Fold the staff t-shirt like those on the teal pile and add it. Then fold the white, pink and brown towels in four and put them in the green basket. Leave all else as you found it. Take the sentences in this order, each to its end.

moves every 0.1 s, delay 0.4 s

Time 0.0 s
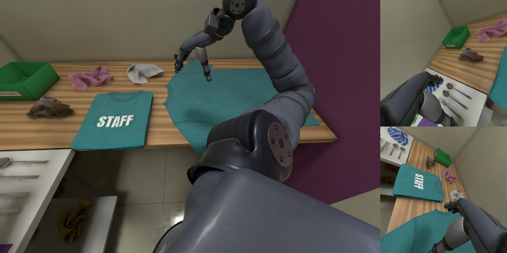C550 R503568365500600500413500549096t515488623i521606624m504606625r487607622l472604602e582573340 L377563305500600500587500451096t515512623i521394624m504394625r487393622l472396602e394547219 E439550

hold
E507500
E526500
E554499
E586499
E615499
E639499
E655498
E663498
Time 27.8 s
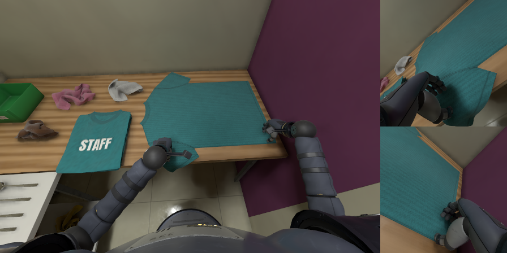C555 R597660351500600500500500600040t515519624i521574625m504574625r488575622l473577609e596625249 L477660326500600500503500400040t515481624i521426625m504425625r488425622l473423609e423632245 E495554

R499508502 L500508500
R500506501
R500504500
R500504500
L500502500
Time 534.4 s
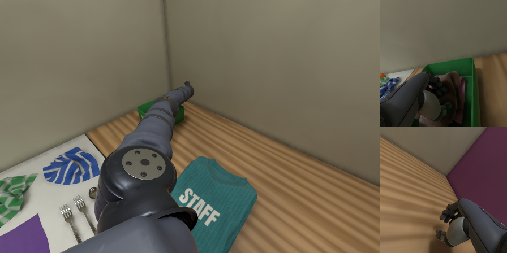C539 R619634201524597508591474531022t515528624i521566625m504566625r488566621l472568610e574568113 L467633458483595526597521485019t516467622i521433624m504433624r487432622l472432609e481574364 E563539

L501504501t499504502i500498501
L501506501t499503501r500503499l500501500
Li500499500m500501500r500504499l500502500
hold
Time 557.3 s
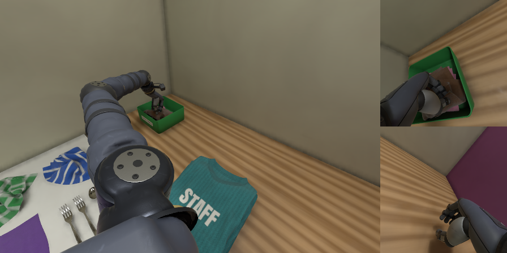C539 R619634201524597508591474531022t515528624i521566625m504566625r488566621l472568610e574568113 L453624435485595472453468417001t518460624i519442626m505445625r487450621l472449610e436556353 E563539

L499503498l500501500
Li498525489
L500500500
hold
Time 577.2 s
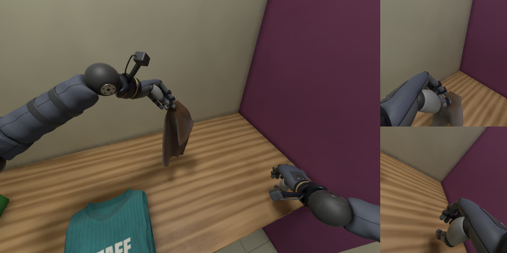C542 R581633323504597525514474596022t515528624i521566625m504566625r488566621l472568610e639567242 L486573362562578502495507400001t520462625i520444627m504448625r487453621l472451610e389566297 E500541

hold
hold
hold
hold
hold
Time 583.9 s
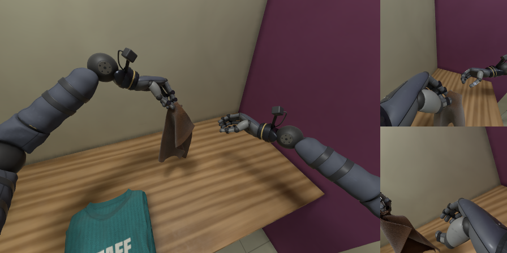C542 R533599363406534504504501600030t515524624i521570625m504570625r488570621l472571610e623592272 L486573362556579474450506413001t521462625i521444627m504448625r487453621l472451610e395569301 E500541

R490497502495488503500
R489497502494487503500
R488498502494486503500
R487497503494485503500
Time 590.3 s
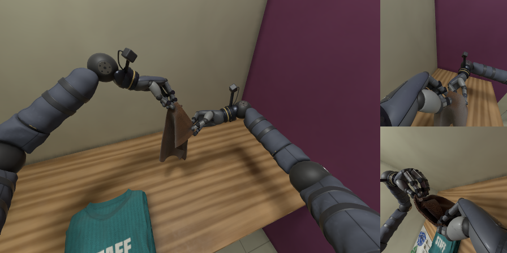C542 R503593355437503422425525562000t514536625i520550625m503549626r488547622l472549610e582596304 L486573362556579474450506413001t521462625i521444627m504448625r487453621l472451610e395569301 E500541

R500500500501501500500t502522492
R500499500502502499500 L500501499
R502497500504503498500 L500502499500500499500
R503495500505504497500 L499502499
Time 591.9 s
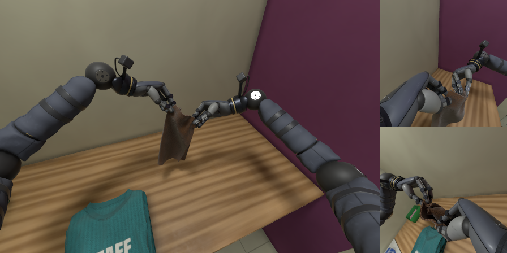C542 R505585357425536445446514583000t515537625i523549625m503549626r488547622l472549610e598589300 L485576361561575474455507411001t521462625i521444627m504448625r487453621l472451610e392573298 E500541

R501490500511508493500 L498504498499498498500
R501490500509508490500 L498504498499498498500
R500489500506508487500 L498505498499498498500
R499489500504507485500 L498505498499499498500
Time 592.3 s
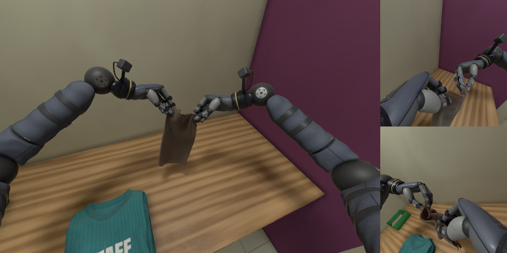C542 R506582358423550460457506590000t515537625i523549625m503549626r488547622l472549610e603586298 L484578360564573475457507410001t521462625i521444627m504448625r487453621l472451610e391574296 E500541

R499490501503507485500 L498505498498499498500e496500496
R499491501503507486500 L498504498498498498500
R499491501503507486500 L498504498499498498500
R499491500503507486500 L499504498500498498500
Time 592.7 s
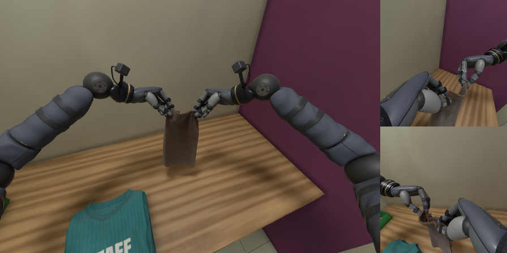C542 R507577359431568476469502595000t515537625i523549625m503549626r488547622l472549610e606576300 L483579359567570476460507409001t521462625i521444627m504448625r487453621l472451610e389576294 E500541

R498491500503506486500e490474510 L499504498499498498500
R499492500503506487500 L498504499
R499492501503506488500 L498504499499499498500
R499493500502505489500 L498503499
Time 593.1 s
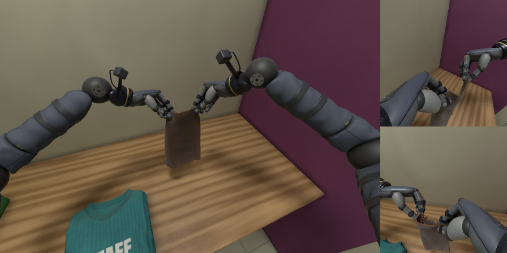C542 R507574360442580485478503598000t514537625i523549625m503549626r488547622l472549610e604569303 L483581359569568476462506408001t521462625i521444627m504448625r487453621l472451610e387576293 E500541

R498494500502505490500 L499503498500499499500
R498495500502505491500 L499503498500499499500
R498495500502504491500 L499503499499499499500
R499496500501503492500 L499503499499499499500
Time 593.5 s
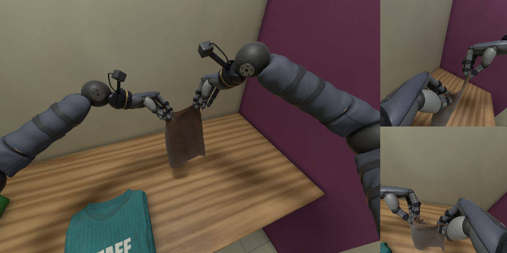C542 R507570360459591494489502599000t514537625i523549625m503549626r488547622l472549610e598557308 L482582358572566477465506407001t521462625i522443627m504448625r487453621l472451610e386577291 E500541

R499497500501503494500
R500497500501502497500
R501499500
hold
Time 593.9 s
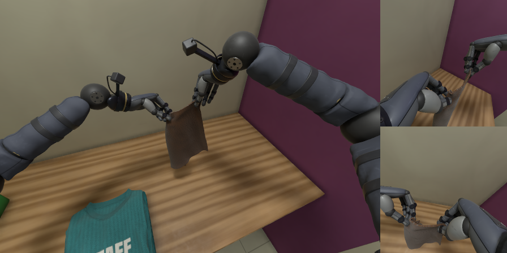C542 R506569360471596498495500600000t514537625i523549625m503549626r488547622l472549610e593551310 L482583358573564478466506406001t521462625i522443627m504448625r487453621l472451610e385578290 E500541

hold
hold
hold
Lt496483493i499512495m500502498r500498500l499499500
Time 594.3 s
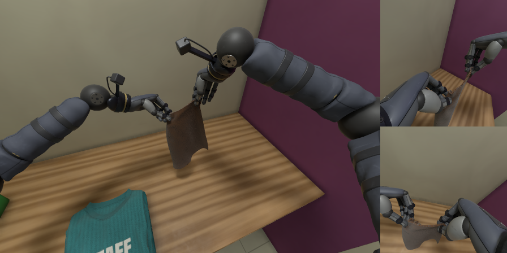C542 R507568361474597500497500600000t514537625i523549625m503549626r488547622l472549610e592550311 L482583358573564478467506406001t521462625i522443627m504448625r487453621l472451610e385578289 E500541

Lt495496497i499501498m500493500r500488501l497491501
Lt494512499i499488499m500484501r499479501l498481501
Lt495519500i499485499m500480501r500479501l501478500
Lt497521500i500484499r501488499l502483499
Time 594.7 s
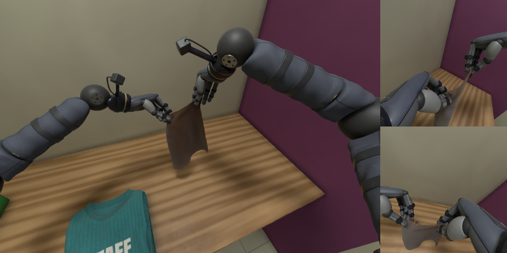C542 R507568361474596500497500600000t514537625i523549625m503549626r488547622l472549610e592550310 L482583358573564478467506406001t521462625i522443627m504448625r487453621l472451610e385578289 E500541

Lt499511500i500491499m500491500r501490499
Li500497500l501495499
hold
Lr500499500
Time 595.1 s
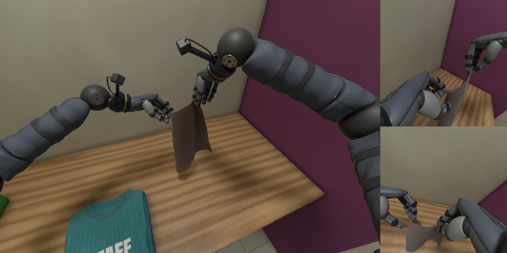C542 R507568361474596500497500600000t514538625i523549625m503549626r488547622l472549610e592550310 L482583358573564478466506406028t515474624i521431626m504431626r487432623l471431610e385578289 E500541

Ll500499500
hold
hold
hold
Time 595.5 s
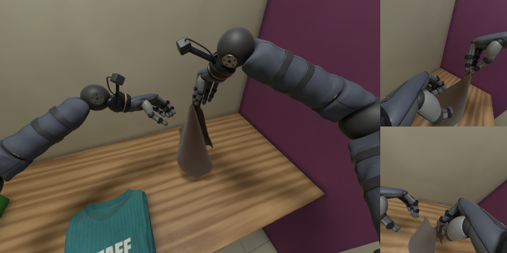C542 R507568361474596500497500600000t514538625i523549625m503549626r488547622l472549610e592550310 L482583358573564478466506406041t515481624i521425626m504425625r487425622l473424609e385578289 E500541

hold
hold
hold
hold
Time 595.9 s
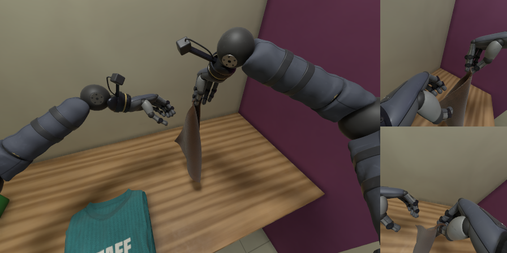C542 R507568361474596500497500600000t514538625i523549625m503549626r488547622l472549610e592550310 L482583358573564478466506406041t515481624i521425626m504425625r487425622l472423609e385578289 E500541

hold
hold
L490501500499499498500
L480501500498498497500
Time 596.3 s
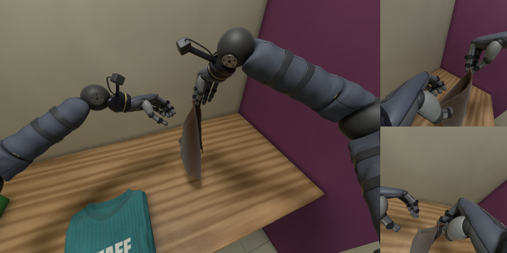C542 R507568361474596500497500600000t514538625i523549625m503549626r488547622l472549610e592550310 L482583358573564478466506406041t515481624i521425626m504425625r487425622l472423609e385578289 E500541

L472501500498497497500
L469500499498497497500
L470501498497497496500
L473502498497496495500
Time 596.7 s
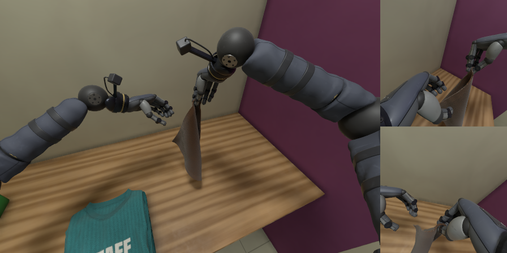C542 R507568361474596500497500600000t514538625i523549625m503549626r488547622l472549610e592550310 L478583358575562478468505405041t515481624i521425626m504425625r487425622l472423609e383578287 E500541

L479506496497496494500
L484512494497496493500e489501480
L486521494497496492500
L488529494497496492500
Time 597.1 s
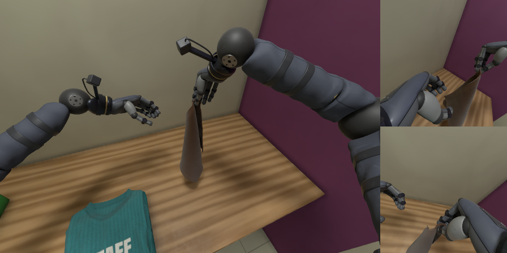C542 R507568361474596500497500600000t514538625i523549625m503549626r488547622l472549610e592550310 L465583357580557480473503404041t515481624i521425626m504425625r487425622l472423609e377579279 E500541

L490535495498496492500
L492539495498496493500
L495540496498497493500
L497538496498497494500
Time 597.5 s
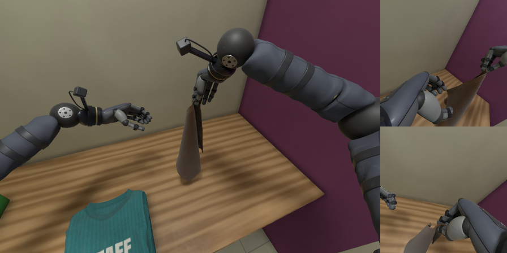C542 R507568361474596500497500600000t514538625i523549625m503549626r488547622l472549610e592550311 L459591355587547483480502402041t515481624i521426626m504425625r487425622l472423609e374581270 E500541

L498535497498497495500
L500529497498498496500
L500517499
hold
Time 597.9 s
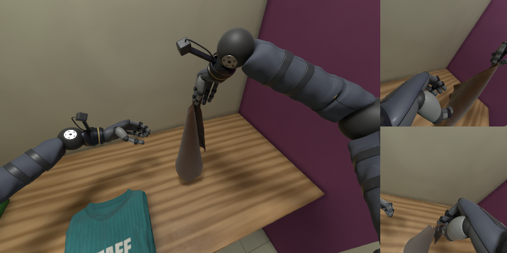C542 R507568361474596500497500600000t514538625i523549625m503549626r488547622l472549610e592550310 L457607353592537486485501401041t515481624i521425626m504425625r487425622l472423609e374590264 E500541

hold
hold
hold
hold
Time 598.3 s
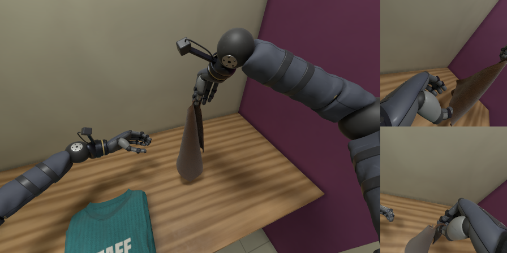C542 R507568361474596500497500600000t514538625i523549625m503549626r488547622l472549610e592550310 L457615353593534487487500401041t515481624i521425626m504425625r487425622l472423609e376595262 E500541

hold
hold
hold
hold
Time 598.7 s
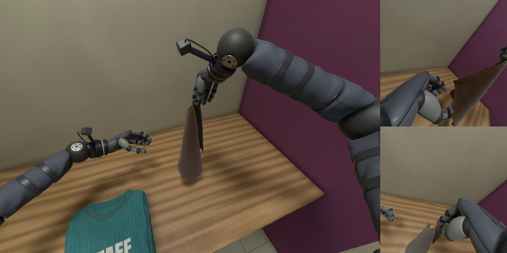C542 R507568361474596500497500600000t514538625i523549625m503549626r488547622l472549610e592550310 L457615353593534487487499401041t515481624i521426626m504425625r487425622l472423609e376595262 E500541

hold
hold
hold
hold
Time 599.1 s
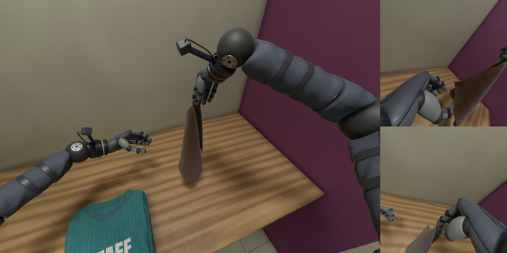C542 R507568361474596500497500600000t514538625i523549625m503549626r488547622l472549610e592550310 L457615353593534487487499401041t515481624i521426626m504425625r487425622l472423609e376595262 E500541

hold
hold
hold
hold
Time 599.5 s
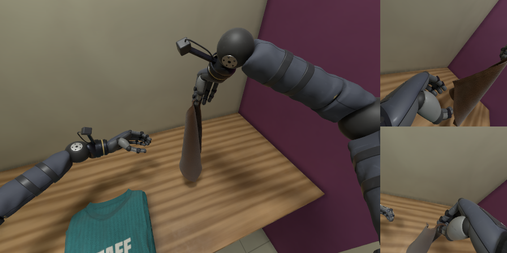C542 R507568361474596500497500600000t514538625i523549625m503549626r488547622l472549610e592550310 L457615353593534487487499401041t515481624i521426626m504425625r487425622l472423609e376595262 E500541

hold
hold
hold
hold
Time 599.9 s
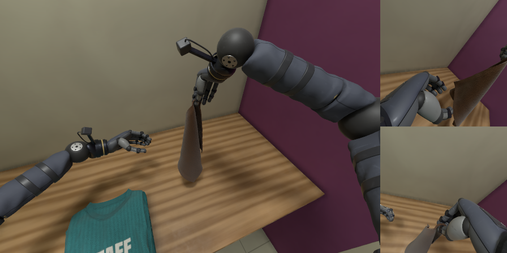C542 R507568361474596500497500600000t514538625i523549625m503549626r488547622l472549610e592550310 L456615353593534487487499401041t515481624i521425626m504425625r487425622l472423609e376595262 E500541

hold
hold
hold
hold
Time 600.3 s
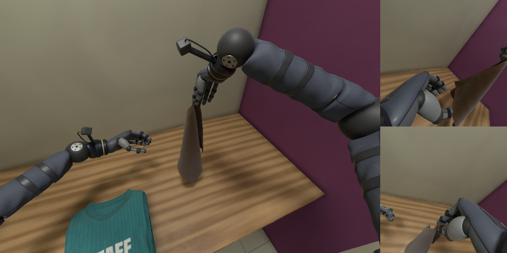C542 R507568361474596500497500600000t514538625i523549625m503549626r488547622l472549610e592550310 L457615353593534487487499401041t515481624i521425626m504425625r487425622l472423609e376595262 E500541

hold
hold
hold
hold
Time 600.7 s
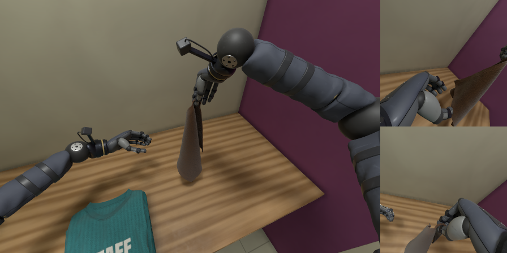C542 R507568361474596500497500600000t514538625i523549625m503549626r488547622l472549610e592550310 L457615353593534487487499401041t515481624i521426626m504425625r487425622l472423609e376595262 E500541

hold
hold
hold
hold
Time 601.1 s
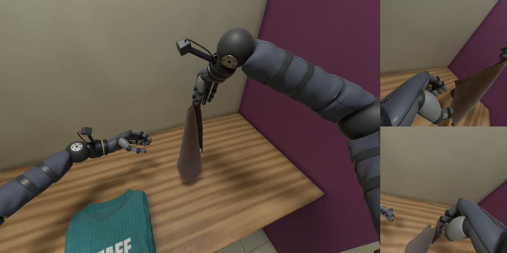C542 R507568361474596500497500600000t514538625i523549625m503549626r488547622l472549610e592550310 L457615353593534487487499401041t515481624i521426626m504425625r487425622l472423609e376595262 E500541

hold
hold
hold
hold
